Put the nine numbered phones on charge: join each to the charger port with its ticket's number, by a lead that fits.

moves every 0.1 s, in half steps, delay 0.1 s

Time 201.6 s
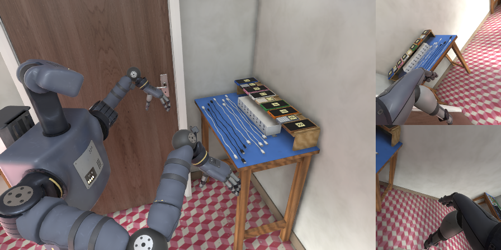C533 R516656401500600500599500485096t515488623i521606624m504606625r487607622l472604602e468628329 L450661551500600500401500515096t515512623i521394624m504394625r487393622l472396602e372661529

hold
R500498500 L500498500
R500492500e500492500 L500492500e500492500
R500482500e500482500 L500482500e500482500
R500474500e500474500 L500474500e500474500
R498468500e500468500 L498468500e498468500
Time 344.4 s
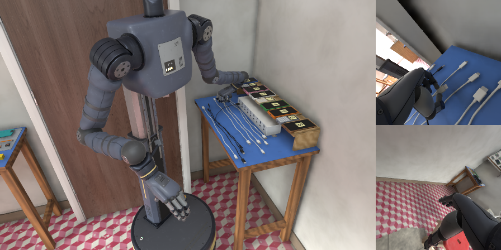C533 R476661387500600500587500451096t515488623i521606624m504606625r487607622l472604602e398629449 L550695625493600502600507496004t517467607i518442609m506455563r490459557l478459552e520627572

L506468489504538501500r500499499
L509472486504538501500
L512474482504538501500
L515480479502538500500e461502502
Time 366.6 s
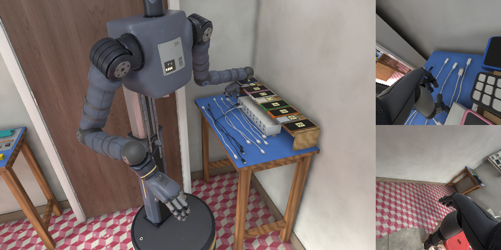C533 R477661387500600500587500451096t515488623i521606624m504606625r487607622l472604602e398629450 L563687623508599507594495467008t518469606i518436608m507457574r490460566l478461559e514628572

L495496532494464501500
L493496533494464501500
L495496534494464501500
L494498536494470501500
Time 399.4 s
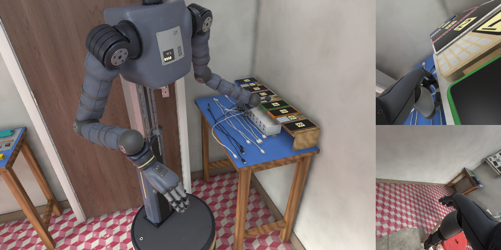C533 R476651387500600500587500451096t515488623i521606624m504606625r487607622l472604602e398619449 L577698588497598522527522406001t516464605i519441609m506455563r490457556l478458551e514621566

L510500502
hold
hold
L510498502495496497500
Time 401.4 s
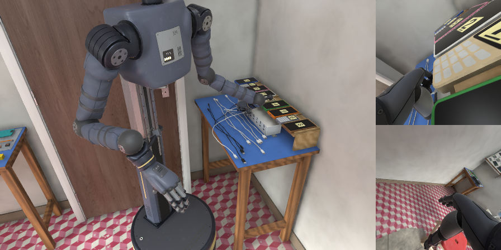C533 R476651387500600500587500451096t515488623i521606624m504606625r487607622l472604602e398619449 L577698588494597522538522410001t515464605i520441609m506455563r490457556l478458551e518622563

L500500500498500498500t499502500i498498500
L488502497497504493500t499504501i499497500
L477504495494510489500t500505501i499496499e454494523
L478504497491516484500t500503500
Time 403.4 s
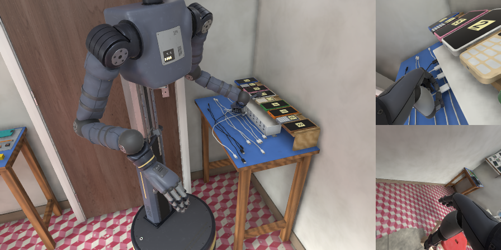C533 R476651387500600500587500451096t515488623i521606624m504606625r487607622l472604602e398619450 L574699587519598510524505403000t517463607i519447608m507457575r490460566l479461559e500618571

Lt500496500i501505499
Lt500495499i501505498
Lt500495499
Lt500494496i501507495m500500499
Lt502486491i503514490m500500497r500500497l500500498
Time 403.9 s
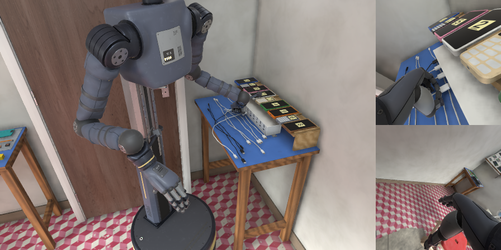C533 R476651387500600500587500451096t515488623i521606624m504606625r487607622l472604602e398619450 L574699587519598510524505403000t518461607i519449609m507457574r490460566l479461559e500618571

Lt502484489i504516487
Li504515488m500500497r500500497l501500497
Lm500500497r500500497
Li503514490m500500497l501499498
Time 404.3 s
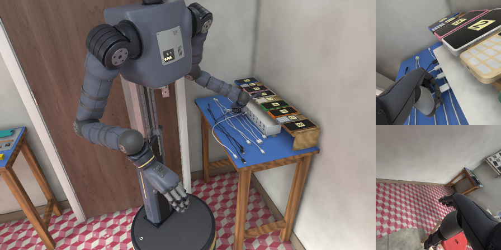C533 R476651387500600500587500451096t515488623i521606624m504606625r487607622l472604602e398619450 L574699587519598510524505403000t518459605i520451607m507457570r490460562l479461556e500618571

L502500500m500500497r500500497l500500498
L506500501500496500500m500500497l500500498
L508500500500492500500m500500497r500499497l500500498
L512500501500492500500t503483489i504517487m500500497l500499498
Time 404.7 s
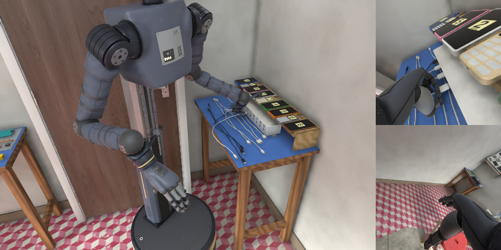C533 R476651387500600500587500451096t515488623i521606624m504606625r487607622l472604602e398619450 L574699587519598511527505404000t517459605i520451608m507457567r490460559l479460554e501619570

L514498501500492500500t504480486i505519484m500500497r500499497l500499498
L518498502500492498500t504477483i505521480m500499498
L520498502500494498500t505475481i506523478r500499498l500499499
L522500501500494500500t508473477i507525474m500499499l500499499
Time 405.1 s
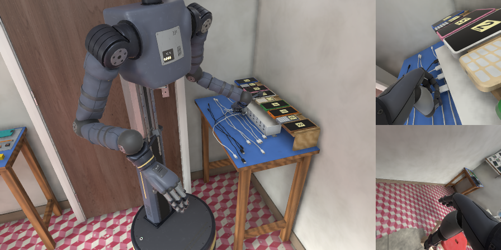C533 R476651387500600500587500451096t515488623i521606624m504606625r487607622l472604602e398619450 L574699587518598512532506405000t515458606i519450608m507456564r490458557l478459552e502620569

L525498499500494500500t508472475i507526472r499498499
L527498500500494498500
L531498501500494498500i507527473
L531498501500494500500
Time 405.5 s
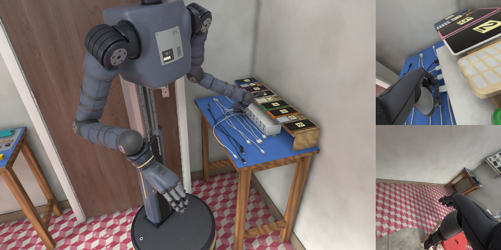C533 R476651387500600500587500451096t515488623i521606624m504606625r487607622l472604602e398619449 L575699588517598513537506407000t515457605i519449607m507455563r490457556l478458551e504621568

L533496501500494498500t508474476
hold
hold
hold
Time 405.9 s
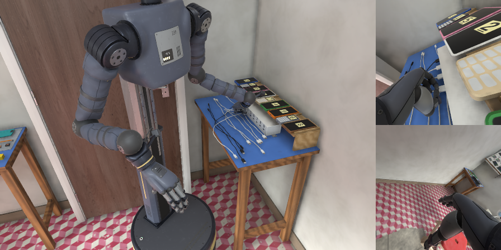C533 R476651387500600500587500451096t515488623i521606624m504606625r487607622l472604602e398619450 L576699587517598514541506409000t515455605i519448607m507455563r489457556l478458551e506621566

L514498501t508477480i507526477r500500501l500500501
L500498498t505489491i503513489m500500502
L497500497t503506500i500496499m499501508r500501505l501501504
L495500497500504502500t502513503i498488501m499501510r500502505l501502505
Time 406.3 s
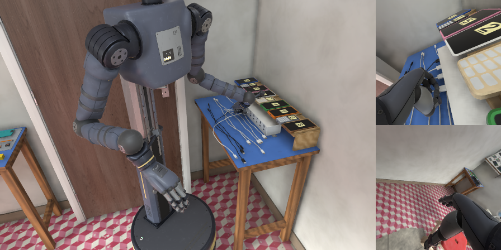C533 R476651387500600500587500451096t515488623i521606624m504606625r487607622l472604602e398619450 L575699587518597514540506408000t515457605i519449607m507456564r490457557l478458552e505621566

L491494496500510502500t503515504i498486501
L484488497500512502500t503513502i498488501m500501503r500500502
R498500500 L475474501t500504500i498490501m500500502r500500502l500500502e472486523
L472460498t499499499
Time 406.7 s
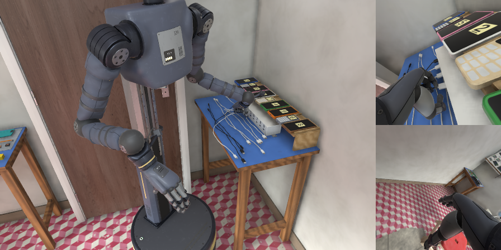C533 R477651387500600500587500451096t515488623i521606624m504606625r487607622l472604602e398619450 L576698585519598512533505406009t518472607i518438607m506457573r490459562l478460556e503620567

L471454475r500500502l500500502
R496500499 L486458444i500503500r500500502
L492476416t500499500l501500501
L497494401500502500500i500504500r500501501e500520461
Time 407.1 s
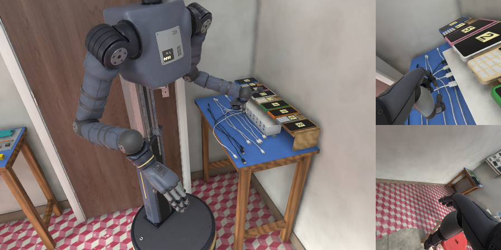C533 R476651387500600500587500451096t515488623i521606624m504606625r487607622l472604602e398619449 L570688576518598512534506406009t517470607i517434608m506457574r490459565l478460559e497620567

L496500407500506500500r500501501l501501501e503516466
L493500423502514502500i500502500
L494500445502524502500
L496500462501534504500
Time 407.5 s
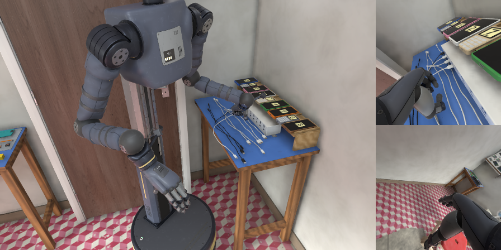C533 R477651387500600500587500451096t515488623i521606624m504606625r487607622l472604602e398620449 L570688559518598511524507403008t517469607i518436608m506457574r490460566l479461560e497623561

L498500473503538505500
L499500475503538505500
R500500500 L499500475503538505500
L497500475503540505500e501486531
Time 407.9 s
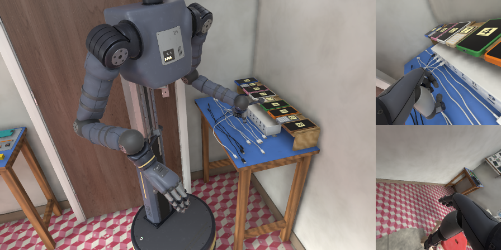C533 R477651387500600500587500451096t515488623i521606624m504606625r487607622l472604602e398619449 L569688553517598509496510401007t517469607i518437608m506457574r490460566l479461560e496621566

L498500473503540505500e505484532
L497500475501538504500e506486530
L499500475501538504500e506486528
L500500473503538505500e507486526
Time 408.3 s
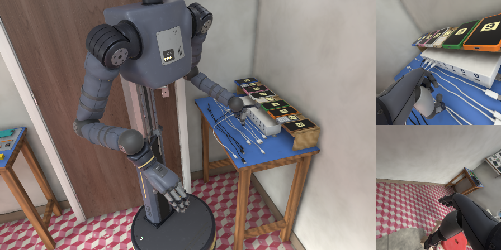C533 R476651387500600500587500451096t515488623i521606624m504606625r487607622l472604602e398619449 L569689548516598506471511405007t517469607i518437608m506457574r490460566l479461560e497618571

L500500473503538505500e511486525
L498500473503538505500
L498500473503538505500
L498500473501538504500
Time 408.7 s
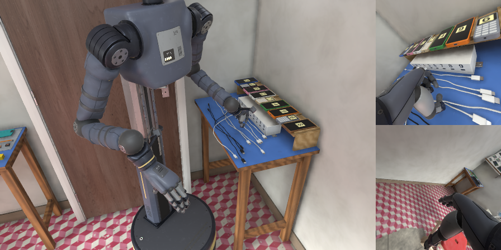C533 R476651387500600500587500451096t515488623i521606624m504606625r487607622l472604602e398620449 L569689541514599504442512419007t517469607i518437608m506457574r490460566l479461560e499615577

L498500473501538504500
L499500475503540503500
L500502473503540505500e527482524
L498502473503538505500e530482523
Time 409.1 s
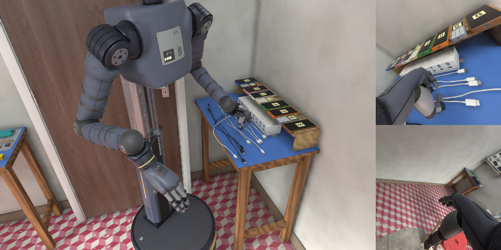C533 R476651387500600500587500451096t515488623i521606624m504606625r487607622l472604602e398619449 L568689535512599503421511439007t517469607i518437608m506457574r490460566l479461560e503612582

L500502473503538505500
L500504473503538505500
L500504473501538504500
L499508475501536504500
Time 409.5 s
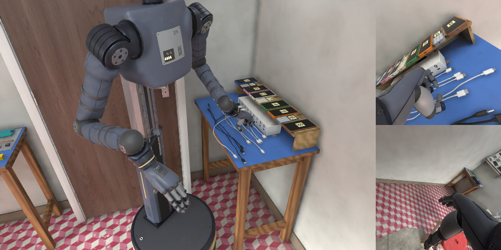C533 R477651387500600500587500451096t515488623i521606624m504606625r487607622l472604602e398619449 L568689530509600502409509461007t517469607i518437608m506457574r490460566l479461560e507609585

L499518485503532505500
L499528494502524502500
L499530496500514502500
L500524498
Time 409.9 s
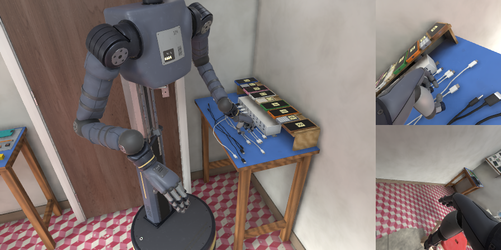C533 R477651387500600500587500451096t515488623i521606624m504606625r487607622l472604602e398619449 L568695527507600502402507481007t517469607i518437608m506457574r490460566l479461560e512608586

L500514500e507504495
L500508500
hold
hold
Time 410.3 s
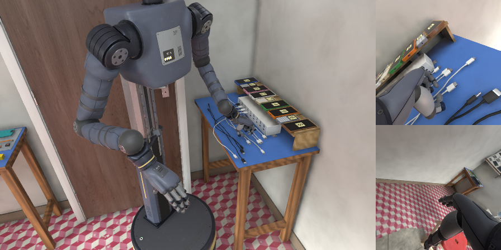C533 R477651387500600500587500451096t515488623i521606624m504606625r487607622l472604602e398619449 L568697527507600502402507482007t517469607i518437608m506457574r490460566l479461560e513608586

hold
L505508489
L511518478500502500500
L512522474
L508522481
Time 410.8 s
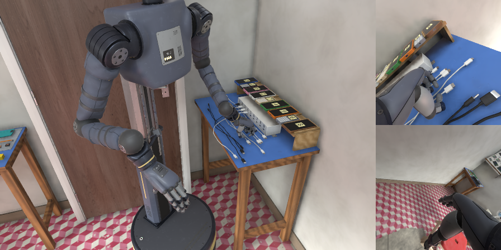C533 R476651387500600500587500451096t515488623i521606624m504606625r487607622l472604602e398619449 L569699524507600502402507482007t517469607i518437608m506457574r490460566l479461560e514611582

L505520489
L501516494
L496510499
L490504498
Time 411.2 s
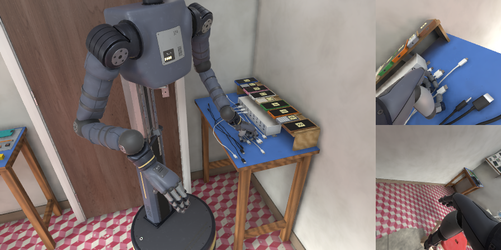C533 R477651387500600500587500451096t515488623i521606624m504606625r487607622l472604602e398619449 L570703522507600502402507483007t517469607i518437608m506457574r490460566l479461560e513613579

L486502497500500502500
L486500497
L492504498
L498508500
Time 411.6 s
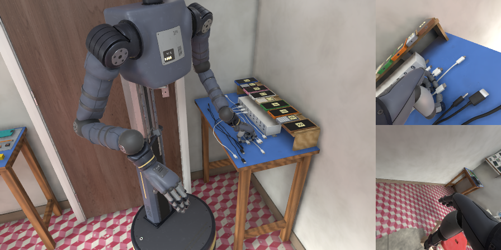C533 R477651387500600500587500451096t515488623i521606624m504606625r487607622l472604602e398619449 L568704522506600501402506483008t517469607i518437608m506457574r490460566l479461560e512614579

L502506500
hold
hold
hold
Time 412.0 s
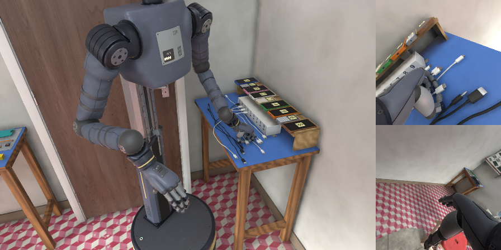C533 R476651387500600500587500451096t515488623i521606624m504606625r487607622l472604602e398619449 L567704521506600501402506483007t517469606i518437608m506457574r490460566l479461560e512614579

Lt501498501i501504500
Lt501496501i501505500
Li501505500
Lt500499500i500501499
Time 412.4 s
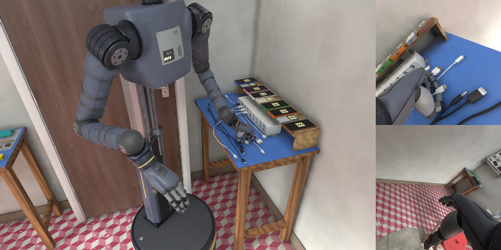C533 R476651387500600500587500451096t515488623i521606624m504606625r487607622l472604602e398619449 L568704521506600501402506483003t517467607i519440609m506457574r490460566l479461560e512614579

Lt500499499i500503498m500500499l500500499
Lt501496498i501506497m500500497r500500497l500500498
Lt501494497i501507496l501500497
Lm500500497r500500497
Lt501493497i501508496m500500497r500500497l501499497
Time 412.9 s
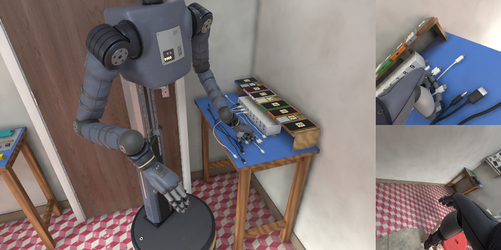C533 R476651387500600500587500451096t515488623i521606624m504606625r487607622l472604602e398619449 L568704522506600501402506483003t518466605i518441607m506457572r490460563l479461557e512614579

Lm500500497
Lm500500497r500500497l500500498
Lt501492497i502509496m500500497r500499497l500500498
L502490502t501487494i503514493m500500497l500499498
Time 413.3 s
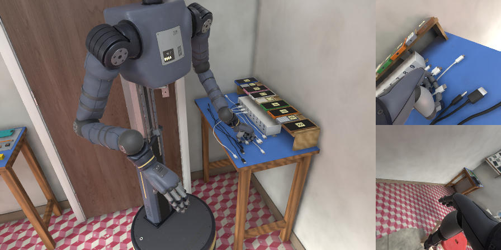C533 R476651387500600500587500451096t515488623i521606624m504606625r487607622l472604602e398619449 L568704522506600501402506483003t518466605i518441608m506457568r490460560l479461555e512614579

L501474504500498500500t501485492i503515491m500500497r500499498l500499498
L503454507500486498500t502484491i504516490r500499498l500499498e497490514
L504440511501472496500m500499498e488496508
L503434513501464496500r500499499l500499499e482502500
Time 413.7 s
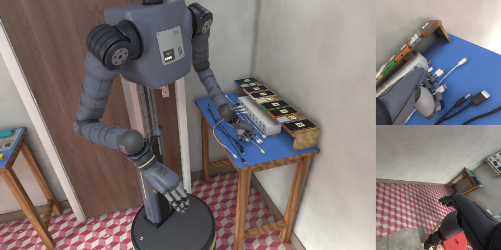C533 R477651387500600500587500451096t515488623i521606624m504606625r487607622l472604602e398619449 L568697523507600502403507476001t518465605i518442608m506457564r490458557l478459552e511612581

L503434515501462496500e479504495
L506436518501460496500e479506493
L507438524501462496500
L511446535501462496500
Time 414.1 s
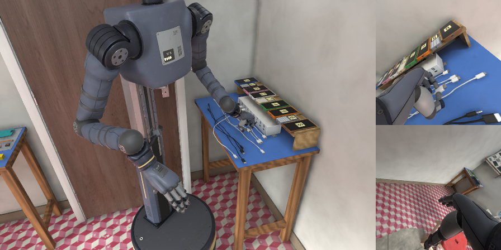C533 R476651387500600500587500451096t515488623i521606624m504606625r487607622l472604602e398619449 L569685526509600504412509453002t518465605i518442608m506456563r490458557l478459551e508613581

L514456546501462496500
L517474555501462496500
L517488561503462497500
L514496565503460497500t501485493i504517490m500499499r499499499e493502496
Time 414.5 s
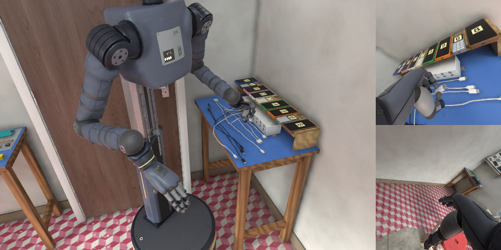C533 R476651387500600500587500451096t515488623i521606624m504606625r487607622l472604602e398620449 L572676535510599506429512431001t518465605i518442608m506456563r490458557l478459551e504613580

L508500565501462496500e492500498
L503500568501462496500e488500499
L501500568501462496500e486502497
L499500567501462496500e487502495
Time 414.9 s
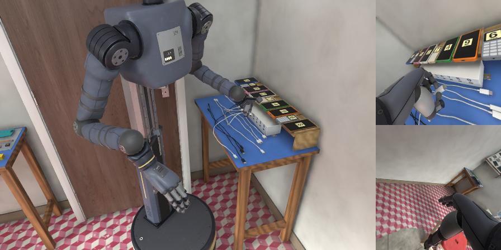C533 R477651387500600500587500451096t515488623i521606624m504606625r487607622l472604602e398620449 L574675551510599510455514412002t518465606i518442609m506455563r489457556l478458551e501614579

L496504567501462496500e487502493
L494512564501462496500
L494522562501462496500
L497536553501462496500
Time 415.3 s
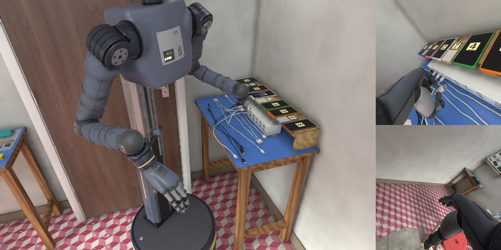C533 R477651387500600500587500451096t515488623i521606624m504606625r487607622l472604602e398619449 L573677565510599513482515403002t518465606i518442609m506455562r489457556l478458551e498615577

L499546543503462497500
L499556531502462498500
L499562522500462498500e526526459
L501560515501470496500i504517488e529520463
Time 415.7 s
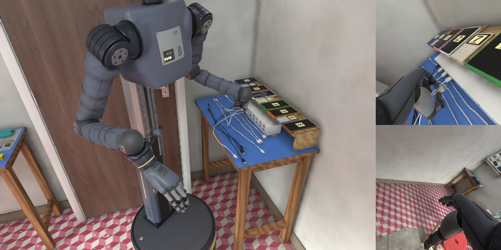C533 R476651387500600500587500451096t515488623i521606624m504606625r487607622l472604602e398620449 L572688574507598516510516402002t518465606i518442609m506455562r489457556l478458551e501620569

L503550513501478496500
L508536510500488498500
L511522506
L509510504
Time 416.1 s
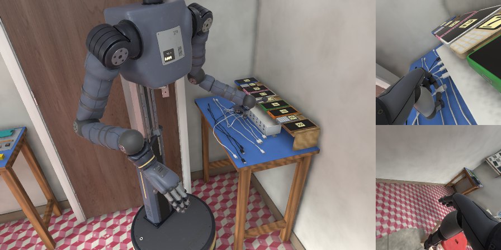C533 R477651387500600500587500451096t515488623i521606624m504606625r487607622l472604602e398619449 L573697576507598518524516404002t518465606i518442609m506455562r489457556l478458551e505622565

L505504503
hold
hold
hold
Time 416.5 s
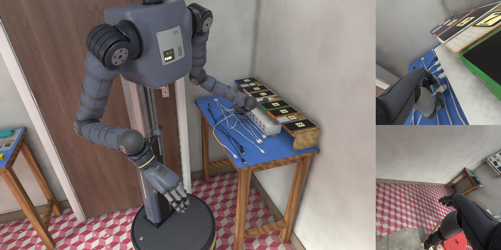C533 R477651387500600500587500451096t515488623i521606624m504606625r487607622l472604602e398619449 L574698577507598518524516404002t518465606i518442609m506455562r489457556l478458551e507622564

Lt501486493
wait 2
L506500501501500506500
L514498503503502515500
L518498502503502513500
L516500502502502509500
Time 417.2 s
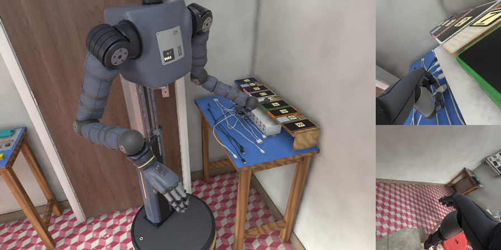C533 R476651387500600500587500451096t515488623i521606624m504606625r487607622l472604602e398619449 L576698578501598519522518404002t518465606i518442609m506455562r489457556l478458551e511622563

L510500502
L507498504
L508498502500498500500
L508500502500494500500
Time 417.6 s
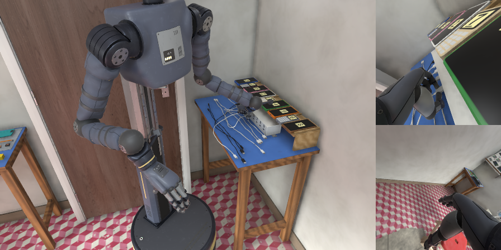C533 R477651387500600500587500451096t515488623i521606624m504606625r487607622l472604602e398619449 L578698578498598520521520404002t518465606i518442609m506455562r489457556l478458551e513622563

L508500502500490500500
L508500502500490500500
L510500502500490500500
L510500502500490500500
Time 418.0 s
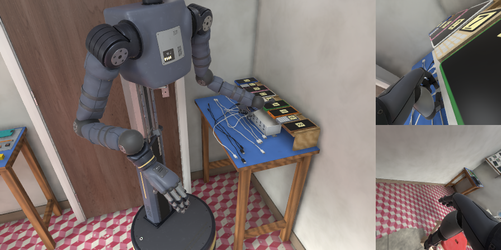C533 R476651387500600500587500451096t515488623i521606624m504606625r487607622l472604602e398619449 L579698578497598519527520406002t517465605i518442609m506455562r489457556l478458551e516623561

hold
hold
L503498503t502488495i503515489
L502498502t501495498i502507496
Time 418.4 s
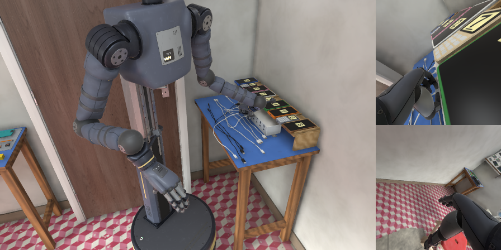C533 R476651387500600500587500451096t515488623i521606624m504606625r487607622l472604602e398619449 L579698578496598519530520407002t516465605i518442609m506455562r489457556l478458551e517623560

L500500500t500501500i499500500
L498502498498500498500t500502500i498498500
L490502498497502493500t500503500i499497500
L480504496496504489500t500504500i500496499
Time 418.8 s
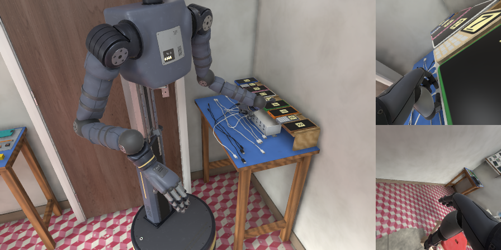C533 R477651387500600500587500451096t515488623i521606624m504606625r487607622l472604602e398619449 L579698578497598519530519407005t516467606i518440609m506455562r489457556l478458551e515623561

L480502496493508484500t501505501i500495499m500501504r500501504l501502502
L486502497490510479500t501503500i500497499m500502507l501503503
L492500500491510477500t501501500m500502507r500502507l501502505
L494502499492508480500t501499500m500500506r500500504e458490523
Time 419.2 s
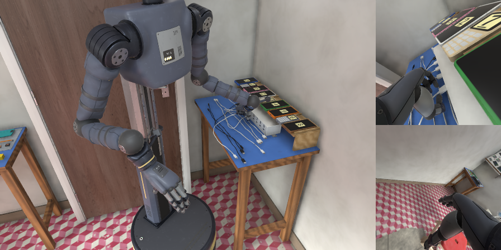C533 R476651387500600500587500451096t515488623i521606624m504606625r487607622l472604602e398619449 L576699577511599513527510404011t517472606i518435608m506456568r490458560l479461554e505622564

L496500499495506487500m500500505r500499503l500500503
Lr500500502
Ll500500502
hold
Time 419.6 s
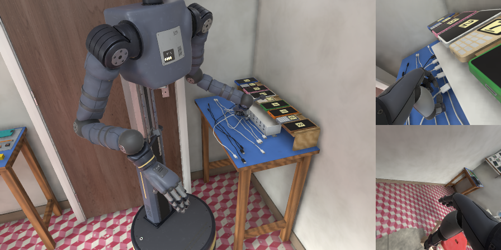C533 R476651387500600500587500451096t515488623i521606624m504606625r487607622l472604602e398620449 L576699577519598510524505403010t517471606i518435608m506457573r490458564l478461557e502621566

Lt500496500i500504500r500501502l501500502
Lt500495500i500505500
L502502500i500505500
Li500505500
Lt500499500i501505500
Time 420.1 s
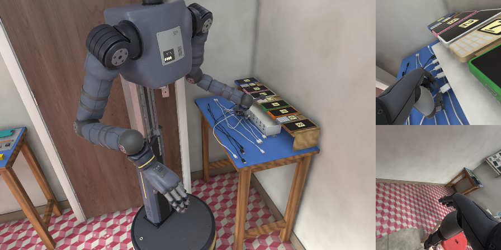C533 R476651387500600500587500451096t515488623i521606624m504606625r487607622l472604602e398620449 L576699577519598510524505403003t517466606i518440608m506457574r490460566l479461560e502621566

Lt500499500i501505500
Lt500498500i501505500
Lt500497500i500505499
Lt501496500i500500499
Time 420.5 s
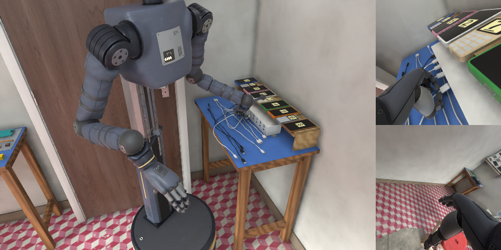C533 R476651387500600500587500451096t515488623i521606624m504606625r487607622l472604602e398620449 L576699577519598510524505403000t517465606i519446609m506457574r490460566l479461560e502621566

Lt500496500
Lt500496500i500499500
Lt500496500
Lt500496500
